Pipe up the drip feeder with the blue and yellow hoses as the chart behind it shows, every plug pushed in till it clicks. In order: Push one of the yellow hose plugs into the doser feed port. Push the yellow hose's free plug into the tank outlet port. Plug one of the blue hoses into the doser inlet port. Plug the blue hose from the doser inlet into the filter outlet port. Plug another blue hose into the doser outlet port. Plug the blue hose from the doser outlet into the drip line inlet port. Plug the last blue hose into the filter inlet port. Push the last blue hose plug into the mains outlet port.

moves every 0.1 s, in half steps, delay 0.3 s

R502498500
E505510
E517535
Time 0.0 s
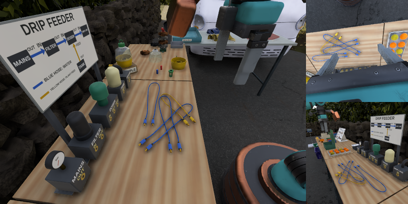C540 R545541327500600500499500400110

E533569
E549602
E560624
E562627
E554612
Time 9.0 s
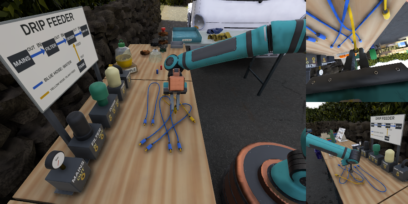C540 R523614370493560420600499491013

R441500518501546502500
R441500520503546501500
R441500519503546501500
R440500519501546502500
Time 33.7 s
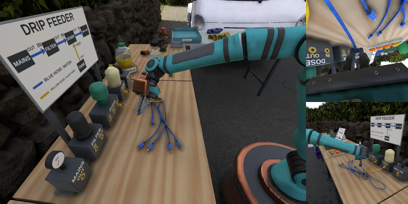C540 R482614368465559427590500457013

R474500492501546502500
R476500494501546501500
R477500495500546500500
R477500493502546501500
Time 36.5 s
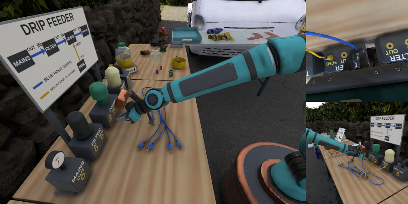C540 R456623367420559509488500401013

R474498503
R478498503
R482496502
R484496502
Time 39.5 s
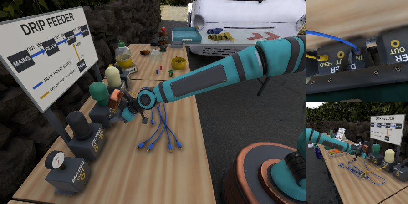C540 R449623368420559509489500401030

R561440490500470500500
R568436491500460500500
R562452494500456500500
R554466500500454500500
R544482503500454500500
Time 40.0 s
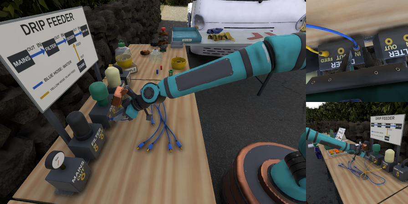C540 R454618367419559502497500400030

R539488507500454500500
R537496507500454500500
R537498510500454500500
R537498511501454498500
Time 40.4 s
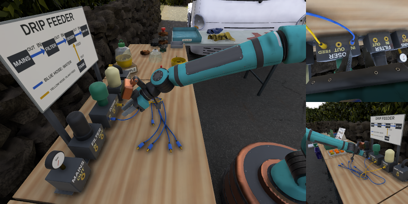C540 R464611366422559481524500403030

R535496510501454498500
R536498509501454498500
R537500510498454499500
R537500511498456499500
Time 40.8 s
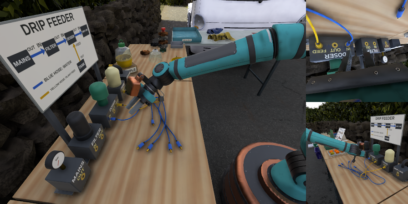C540 R470611368430559460550501413030

R539500511499456499500
R539500512501454499500
R539498512502454499500
R538498514502454499500
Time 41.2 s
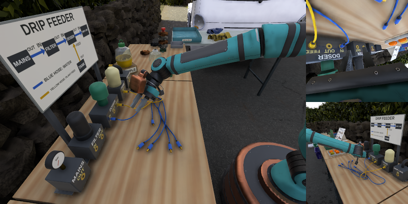C540 R477611370444559442572500430030

R540500515499454498500
R540500515499454498500
R539502513500454500500
R539502513502454499500
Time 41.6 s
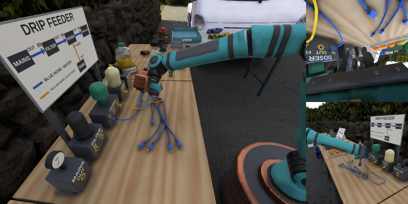C540 R483611373462560430588501453030

R539508512502454499500
R537518508502456498500
R533532501500456498500
R523544492500462498500
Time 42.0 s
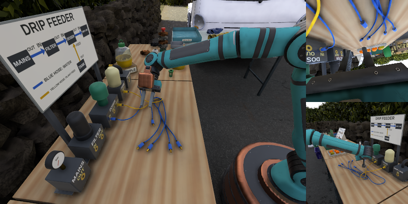C540 R490612376483560422598501479030

R516550486500470500500
R509536488
R505516492500492500500
hold
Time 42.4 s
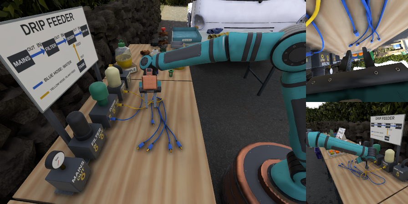C540 R496617377504560420600500505030

hold
hold
hold
hold
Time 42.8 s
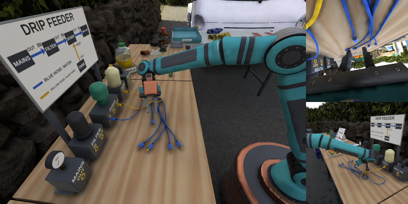C540 R497622375510560421599500513030

R501496496
hold
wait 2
R502510484
R504526472
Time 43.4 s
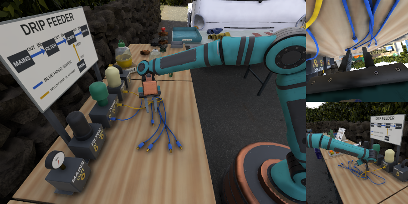C540 R496622375510560421599500513030

R505542462
R504548466502498500500
R505542478
R504530488
R503514494500500500500
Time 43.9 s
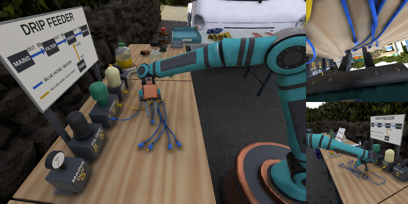C540 R496626371510560421599500513030

hold
hold
R502498498500500500470
hold
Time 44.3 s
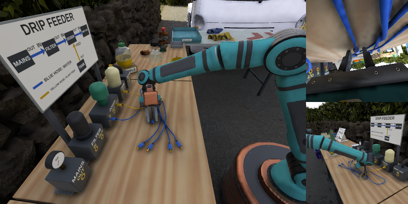C540 R497632369511560421599500514030

hold
hold
R500496498
hold
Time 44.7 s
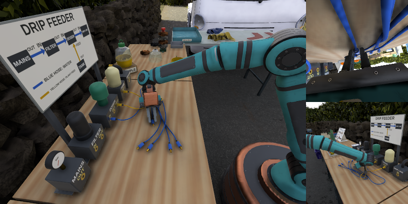C540 R497633368511560421599500514013

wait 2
R500476500502506500500
R498454500506514501500
R494424497508526501500
R491412491510536501500
R481420483508544501500
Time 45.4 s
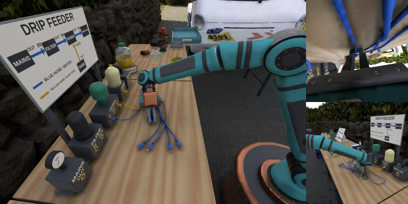C540 R497632368511560421599500513013

R474442476506546502500
R468468470504548502500
R465484468502548502500
R464492465502548500500
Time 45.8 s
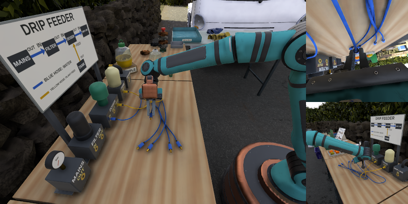C540 R495619368496564424600499494013

R463496465500546500500
R464498464501546502500
R464500464501548502500
R463500465501548502500
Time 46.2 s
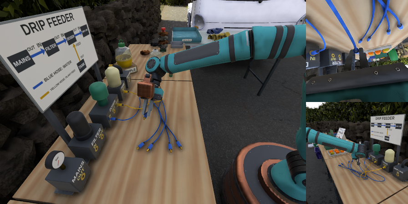C540 R489615362474566429594500466013

R464502466501548502500
R465502466501548502500
R466500466501548502500
R466500466500548500500
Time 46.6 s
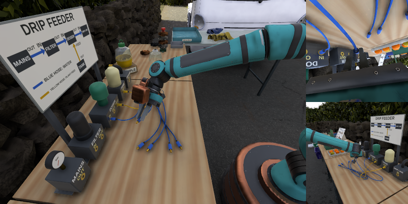C540 R482615356455566439580500440013

R465500467500546500500
R467502468502546501500
R466500468502546501500
R467500468501548503500
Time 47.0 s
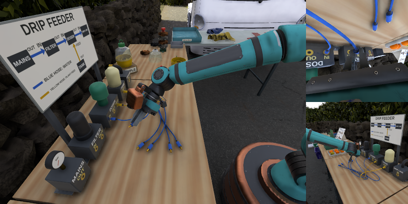C540 R475615350440566455560500420013

R468500470502548501500
R468504471501546503500
R468504474501542502500
R467510481499536504500
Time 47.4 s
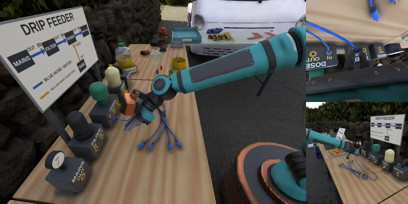C540 R469616345430566474535500406013

R467514489499530504500
R466518495499528506500
R466518498500526506500
R466520500500522508500
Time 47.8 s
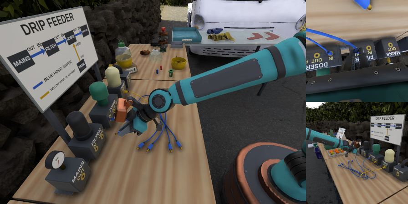C540 R463617341424565493509501400013

R466522503500518508500
R476516504
R488508503500506504500
hold
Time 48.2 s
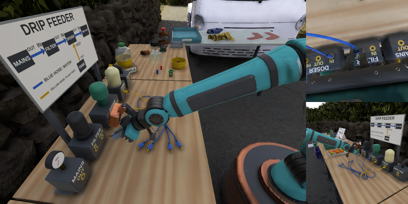C540 R457621340422563505494500400013

hold
hold
hold
hold
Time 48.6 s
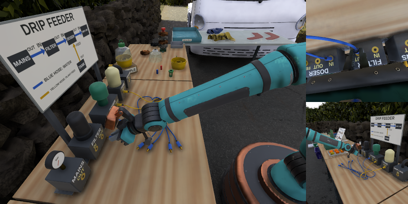C540 R453624340421560509489500401013

hold
R502498502
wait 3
R488496501
R478494503
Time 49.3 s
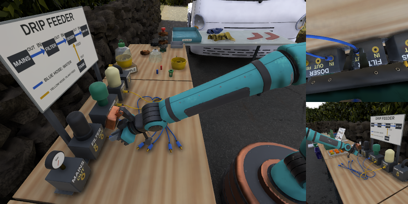C540 R453624341421560509488500401013

R472496503
R476496503
R480496502
R484498502
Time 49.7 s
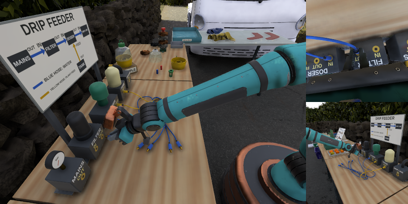C540 R451623341421560509489500401013

R490496501
R494496501
hold
hold
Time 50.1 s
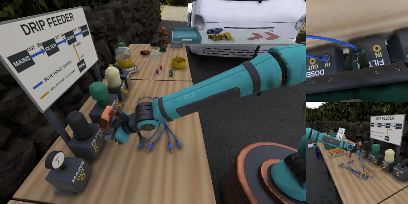C540 R448623341421561509489500401013

R484496502
R474496503
R468498504
R470496503
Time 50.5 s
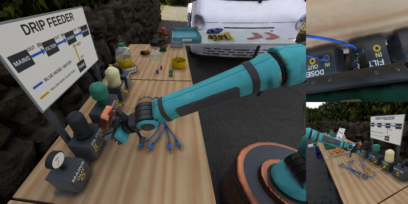C540 R448623341421561509488500401013

hold
hold
hold
hold
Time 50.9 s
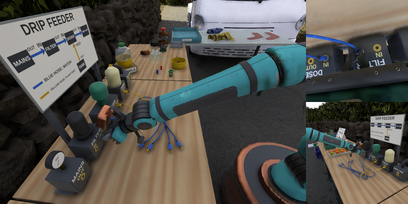C540 R446623341423563509488500401013

R480498504
hold
hold
R492498501
R504498500
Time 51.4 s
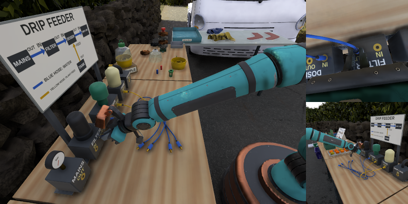C540 R445623341422562509488500401013

R506498499
hold
hold
R506498501500500500517
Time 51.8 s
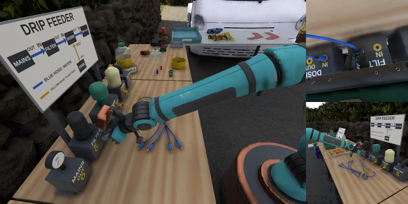C540 R445623341421561509488500401013

hold
hold
R502496498
hold
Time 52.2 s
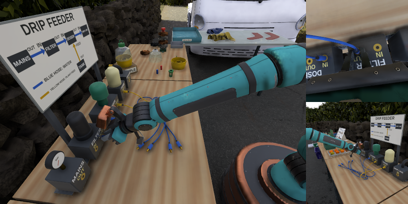C540 R445624342421560509489500401029

hold
hold
R516484498500494498500
R530470495500488496500
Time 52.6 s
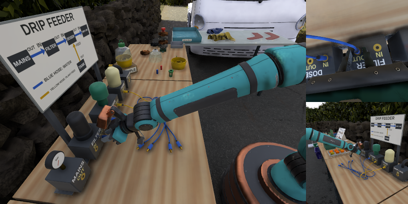C540 R446623341421560509489500401030

R544458493499482494500
R551456492499476494500
R558458491500472492500
R566460493500466494500
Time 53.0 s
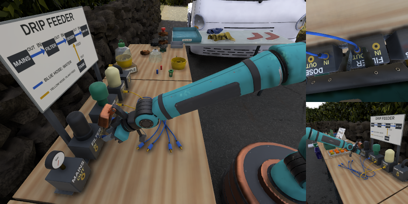C540 R449621341421561506493500400030

R574466496500462496500
R580476498500456498500
R581484501500454500500
R581490502500452500500
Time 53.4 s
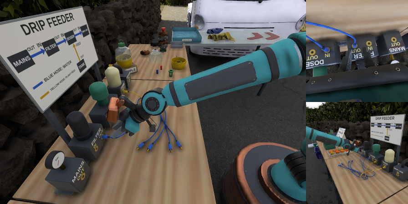C540 R459614340424564493510500401030

R581496506499454502500
R583500506499454502500
R583502506497454501500
R583502505498452499500
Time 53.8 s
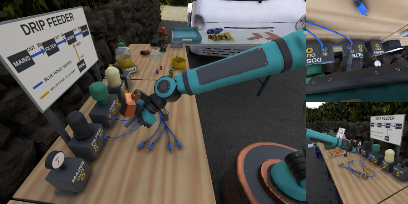C540 R473611340429565472537501407030

R580506504497452501500
R575514502499454502500
R562528497495454503500
R547540492493458504500
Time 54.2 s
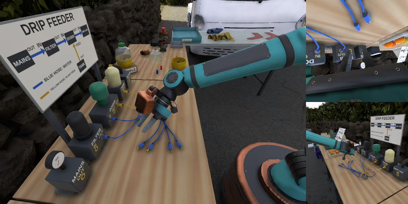C540 R487612341439563453561500421030

R523548487491464505500
R509546485492476503500
R502528489
hold
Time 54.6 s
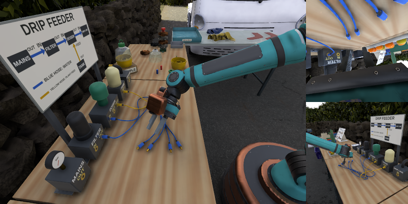C540 R497617341451560436580500440030

R503498498500498500500
hold
hold
R493512488
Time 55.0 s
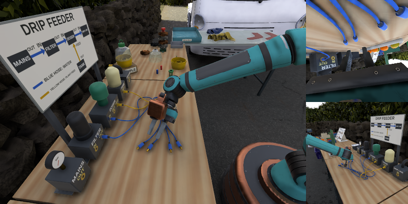C540 R498622339456557431584500446030

R485526476
R483544468500502500500
R484552470
R492544479
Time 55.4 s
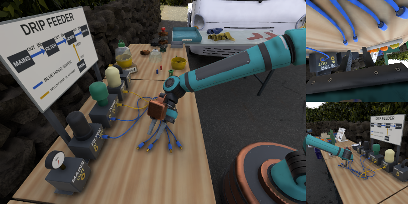C540 R497623338456557431585500447030

R495530489
hold
R501504497
hold
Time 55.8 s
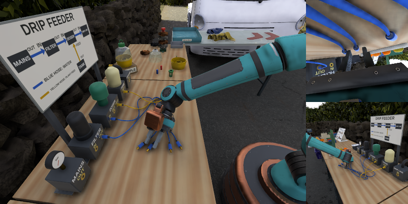C540 R494631334456557431584500446030

R502498499500500500470
hold
hold
hold
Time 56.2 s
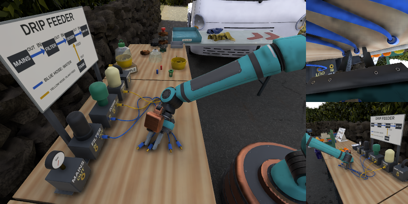C540 R494633333456557431584500446030

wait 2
R500476500500506500500
R498454501500514500500
R494422509501526502500
R486410519501536502500
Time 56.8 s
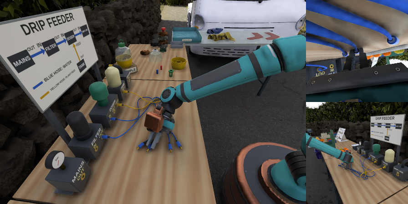C540 R494633334456557431584500446013

R473418538501544502500
R463442555500548500500
R453470573500548500500
R451486582501548501500
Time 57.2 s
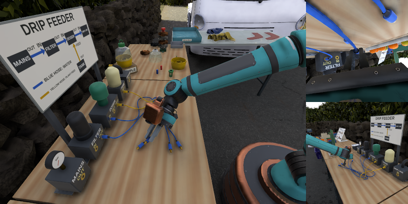C540 R492620336445557439574500433013

R447496588502548501500
R447500590502548501500
R446502591502548501500
R446504592502548501500
